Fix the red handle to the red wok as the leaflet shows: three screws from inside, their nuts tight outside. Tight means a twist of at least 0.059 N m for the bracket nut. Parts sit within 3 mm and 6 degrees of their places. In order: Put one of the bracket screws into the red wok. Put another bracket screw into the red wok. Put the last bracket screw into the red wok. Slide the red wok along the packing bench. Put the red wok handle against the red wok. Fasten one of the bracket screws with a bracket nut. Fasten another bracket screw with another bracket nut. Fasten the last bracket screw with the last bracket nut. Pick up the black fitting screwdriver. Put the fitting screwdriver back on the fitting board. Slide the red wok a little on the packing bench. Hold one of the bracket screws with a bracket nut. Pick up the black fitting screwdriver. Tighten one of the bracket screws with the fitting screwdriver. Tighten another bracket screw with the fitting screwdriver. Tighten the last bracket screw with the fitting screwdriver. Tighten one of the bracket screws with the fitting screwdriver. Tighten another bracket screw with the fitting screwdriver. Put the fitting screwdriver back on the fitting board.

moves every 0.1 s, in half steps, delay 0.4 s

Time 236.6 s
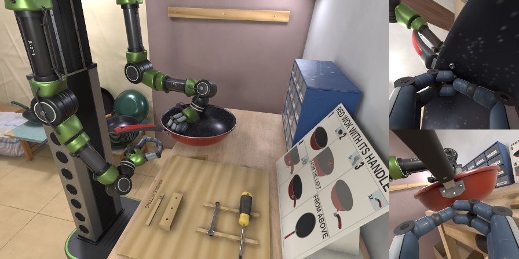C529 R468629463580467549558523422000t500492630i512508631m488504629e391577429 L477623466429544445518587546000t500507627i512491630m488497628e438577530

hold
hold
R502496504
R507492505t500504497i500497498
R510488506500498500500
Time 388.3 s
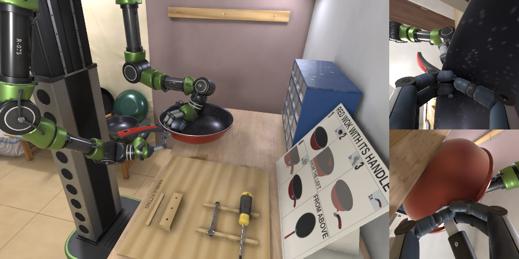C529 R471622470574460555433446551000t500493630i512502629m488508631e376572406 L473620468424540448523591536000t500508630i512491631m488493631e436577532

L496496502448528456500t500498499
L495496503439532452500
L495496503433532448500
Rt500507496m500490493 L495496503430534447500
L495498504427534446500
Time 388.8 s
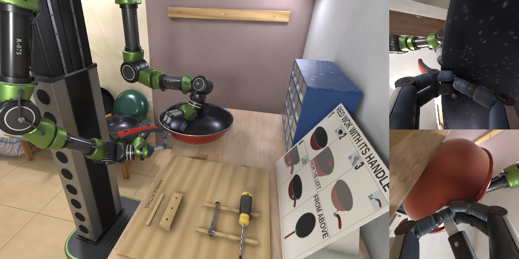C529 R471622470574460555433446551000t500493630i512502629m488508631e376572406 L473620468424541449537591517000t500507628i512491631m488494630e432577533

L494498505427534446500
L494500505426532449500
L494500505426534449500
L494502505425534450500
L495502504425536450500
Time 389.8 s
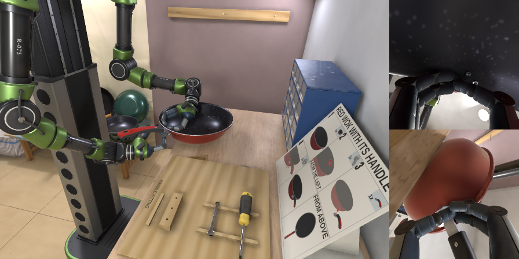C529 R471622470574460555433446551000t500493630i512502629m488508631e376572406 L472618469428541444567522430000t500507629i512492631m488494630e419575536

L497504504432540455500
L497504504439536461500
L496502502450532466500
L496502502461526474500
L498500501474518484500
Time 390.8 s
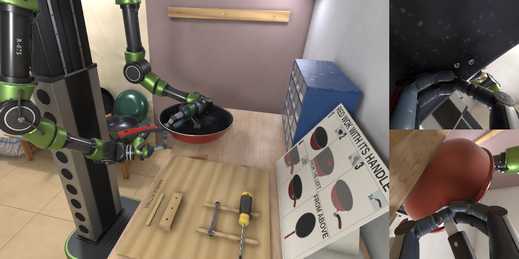C529 R471622470574460555433446551000t500493630i512502629m488508631e376572406 L472619470423537448510426433000t500507628i512491631m488494629e437577531

Lt500499500i500502499m500499500
Lt500503501i500499499m500496501
L499500503503498501500t500506501i500497499m500494501
L501498502513492509500t500506501i500496499
L501498502527482520500t500505501i500497500m500495501
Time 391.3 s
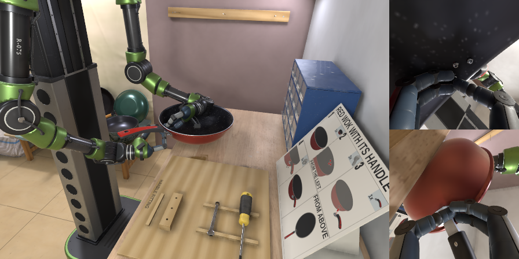C529 R471622470574460555433446551000t500493630i512502629m488508631e376572406 L472619470422536449507425435000t500507628i512491631m488494630e438577531

L501496502548468535500m500496501
L501496502566458546500t500501500m500498500
L500494500579450553500t500499500
Rt500508495m500491495 L501494497582448556500t500499500m500501500
L500496496585448557500
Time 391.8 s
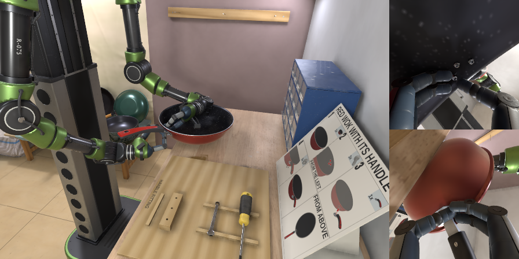C529 R471622470574460555433446551000t500493630i512502629m488508631e376572406 L472619470422536448513429431007t500513629i512488630m488489630e436577531

L502496495585448557500
L502498495586450558500
L505498496588452558500
L503500496589454559500
L505500496589456559500
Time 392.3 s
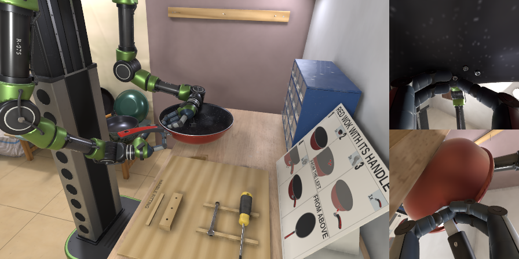C529 R471622470574460555433446551000t500493630i512502629m488508631e376572406 L472618470426538444554484418008t500513630i512488631m488487631e423576534

L505502496588456562500
L505502497588456562500
L505504497587456565500
L504504498586456563500
L504504498578458560500
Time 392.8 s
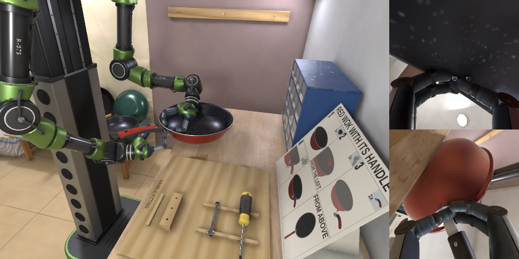C529 R471622470574460555433446551000t500493630i512502629m488508631e376572406 L473619469428542445568554451008t500513630i512488631m488488631e420576537

L501504497570464553500
L499504498547476537500
hold
L498500501510496506500
hold
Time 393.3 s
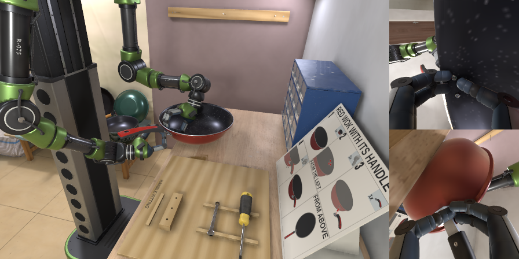C529 R471622470574460555433446551000t500493630i512502629m488508631e376572406 L474619469425541448540591513008t500513630i512488631m488488631e431577534

hold
hold
Lt500498499i500501499m500501499
L497500499t500496498i500503499m500503499
Lt500495500i500505500m500505500
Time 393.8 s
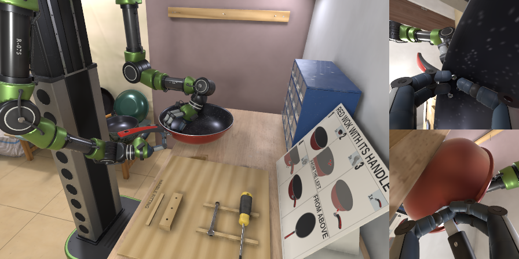C529 R471622470574460555433446551000t500493630i512502629m488508631e376572406 L474620469424539448523591536008t500513630i512488631m488488631e436577532

hold
Lt500496501i500501501m500504501
Rt500508494m500492496 L498498501497500499500t500501500m500499500
L496498500493502495500t500498498i500503498m500501499
L496498500486508489500t500496497i500505497m500503498
L496498500478514482500t500497498i500503498m500502499
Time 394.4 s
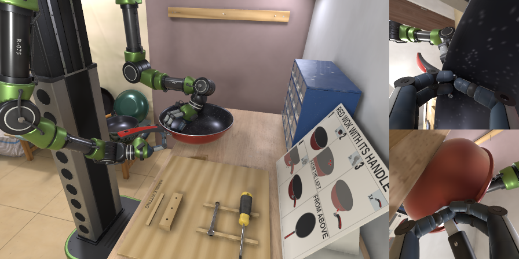C529 R471622470574460555433446551000t500493630i512502629m488508631e376572406 L473620468424540448523591536000t500509629i512491631m488492630e436577532

L496498502468518475500
L496498502457524465500
L496496502446528457500i500503499
L495496503439532452500
L495496503435532447500
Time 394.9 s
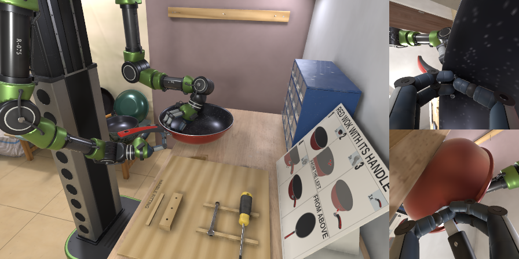C529 R471622470574460555433446551000t500493630i512502629m488508631e376572406 L473620468424540448530591527000t500507628i512491630m488494629e434577532

L495498503432532446500
L495498503427534446500
L495498503426534447500
L495498504426534447500
L495500504426532447500t500497498i500504498m500501499
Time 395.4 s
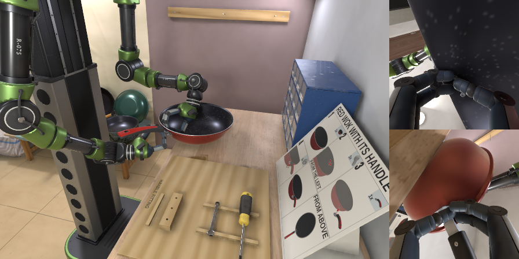C529 R471622470574460555433446551000t500493630i512502629m488508631e376572406 L473619468426543448558580483000t500507628i512491630m488494629e426577536

L495502504426534449500
L495502504425536450500t500495497i500505498m500502499
L497502504425536450500
L497502504425538450500
L497502504426540452500t500494496i500506497m500502499
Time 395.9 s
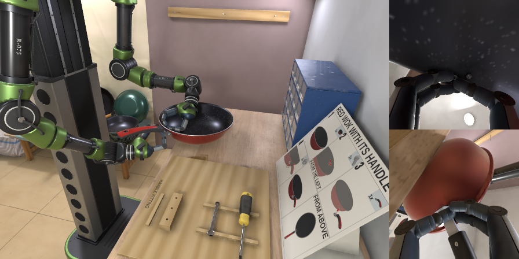C529 R471622470574460555433446551000t500493630i512502629m488508631e376572406 L472618469428542445569540440000t500508629i512491630m488494629e419575537

L497504504426542452500
L497504504426542453500t500493495i500507496m500502499
L496504502432540455500
L498502501439536461500
L499500503450530466500
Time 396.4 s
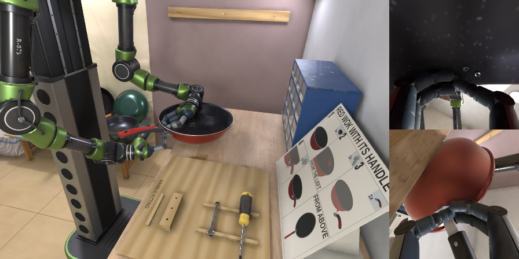C529 R471622470574460555433446551000t500493630i512502629m488508631e376572406 L472618470427538444553480417000t500507629i512491631m488496628e423576534

L499500503460524473500
L498500501473516482500
hold
hold
hold
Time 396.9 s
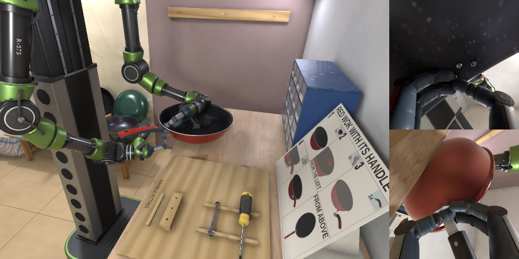C529 R471622469574460555433446551000t500493629i512502628m488509632e376572406 L472619470423537448515431429000t500506628i512490631m488497628e434577532

hold
Li500508497
Rt500507496m500490494 L500498500t500497498i500505498m500499501
Lt500502500i500501499m500494502
L501498502502500504500t500506502i500498500m500492503
L501496502512492512500t500507502m500492502
L501496502527482520500t500507501i500497500
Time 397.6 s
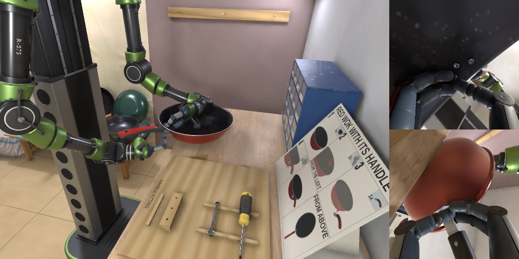C529 R471622470574460555433446551000t500493629i512502628m488509632e376572406 L471619470423537448508425435000t500506628i512490631m488497628e437577531

L501496502550468534500t500503500
L501496502566458546500i500499500
L500496500577452554500t500499500
L499494498581448558500
L500496496583448558500
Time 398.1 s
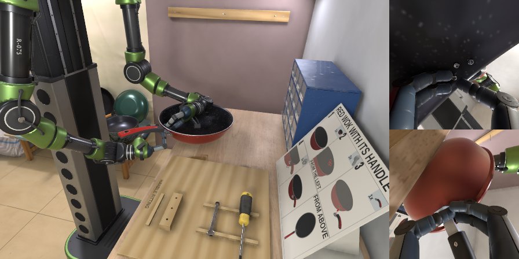C529 R471622470574460555433446551000t500493630i512502628m488508631e376572406 L472619470423536448514429431007t500513630i512489631m488489630e436577531

L502496495586448558500
L503498496588450558500
L503498496589452559500
L503500496589454559500
L505500496587456560500
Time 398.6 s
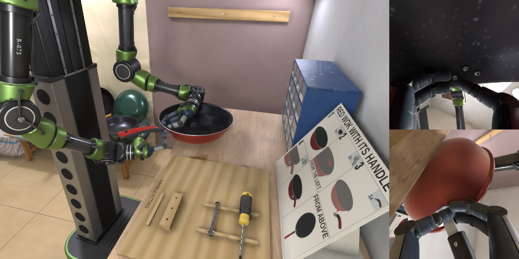C529 R471622470574460555433446551000t500493630i512502628m488508631e376572406 L472618470426537444551476417009t500513629i512488631m488488631e423576534

L506500495587456560500
L507502497588456562500
L505504497587456565500
L504506498585456566500
L501506497578458560500
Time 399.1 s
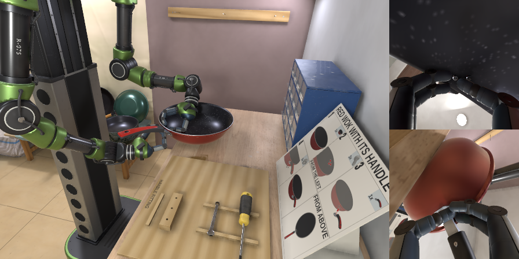C529 R471622470574460555433446551000t500493630i512502628m488508631e376572406 L473619469428542445569554451008t500513629i512488631m488488631e420576537

L499504498568464554500
L499502498546476536500
L498502501525488519500
L498500501510496506500
hold
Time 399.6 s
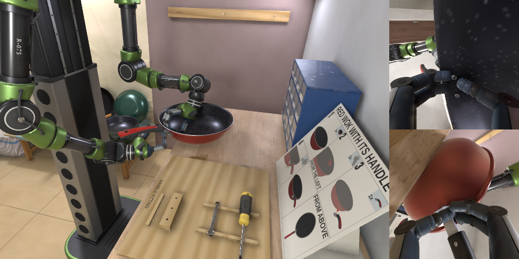C529 R471622470574460555433446551000t500493630i512502628m488508631e376572406 L474619469425541447540591514008t500513629i512488631m488488631e431577534

hold
hold
L497500499504498503500t500499500i500501500m500501500
L497500499504496505500t500496498i500503499m500503499
Lt500495500i500505500m500505500
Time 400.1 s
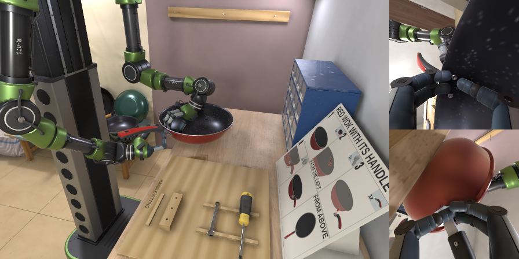C529 R471622470574460555433446551000t500493630i512502628m488508631e376572406 L474620469425540447523591536008t500513629i512488631m488488631e435577532

Li500505500m500505500
Lt500496501i500504500m500505500
L498498501500502500500t500501500i500501500m500500499
L497500499496504495500t500498498i500503498m500501499
L496498500488508488500t500498498
L496498500477514480500t500496498i500504498m500502499
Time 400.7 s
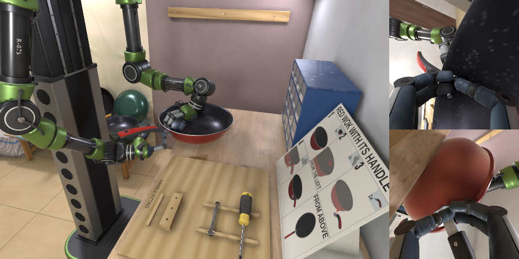C529 R471622470574460555433446551000t500493630i512502628m488508631e376572406 L473620468425539447520590538001t500509629i512491631m488492631e436577532

L496498502467518474500
L496498502457524465500t500496498i500505497m500502499
L496496500446528457500t500496498m500502499
L496496500438532450500t500495497i500506496m500502499
L494496501432534446500i500507496m500502499
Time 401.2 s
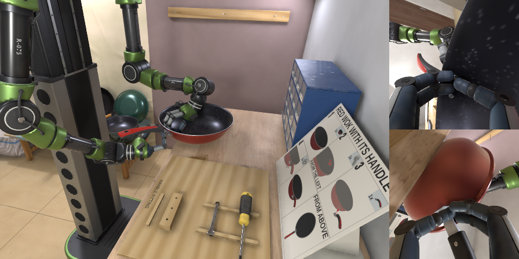C529 R471622470574460555433446551000t500493630i512502628m488508631e376572406 L473620468425540448526591532000t500508628i512491631m488494630e435577532

L495496503429534445500t500494497m500502499
L495496503427534446500i500508496
L495498503427534444500i500508495m500502499
L493498503425534445500
L493500503426534447500
